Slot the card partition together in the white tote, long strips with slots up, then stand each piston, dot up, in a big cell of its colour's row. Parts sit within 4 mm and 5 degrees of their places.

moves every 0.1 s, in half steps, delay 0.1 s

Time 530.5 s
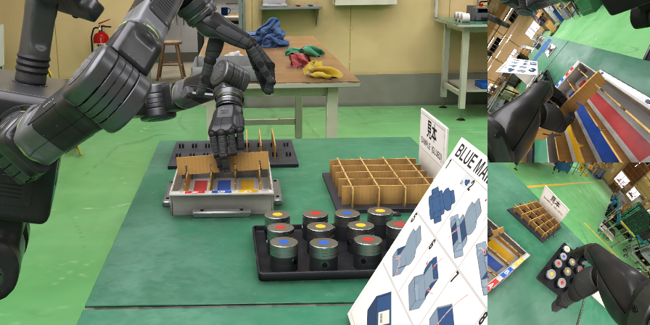C515 R492553578500600500598500518096t515488623i521606624m504606625r487607622l472604602e449541506 L484609644508598485516514598000t514461622i517446623m504448624r490460565l479461560e437587729

L496506502
L497506500499500504500
L499506502499500504500e501498498
L500508500
L499508502500500503500
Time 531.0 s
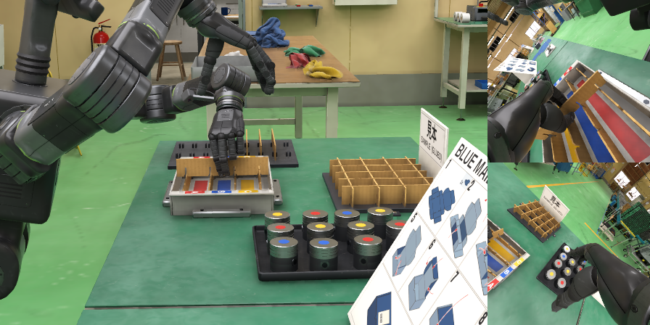C515 R492553578500600500598500518096t515488623i521606624m504606625r487607622l472604602e449541506 L483611644505599484516515598000t514461622i517446623m504448624r490460565l479461560e437587729

L497510500
L499510502
L500510500
L500510500
L497510500502500501500
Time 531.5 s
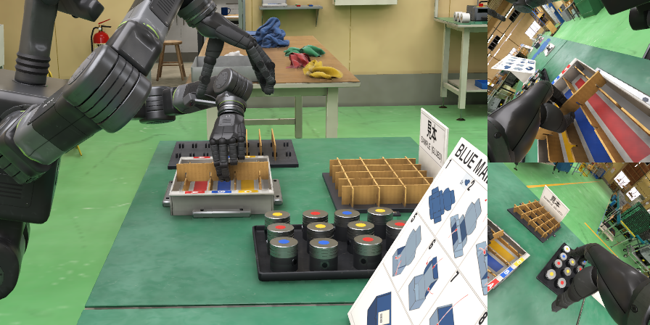C515 R492553578500600500598500518096t515488623i521606624m504606625r487607622l472604602e449541506 L484614644504599484516515598000t514461622i517446623m504448624r490460565l479461560e437589728

L497510500
L499510502
L500512500
L499512502
L497510500
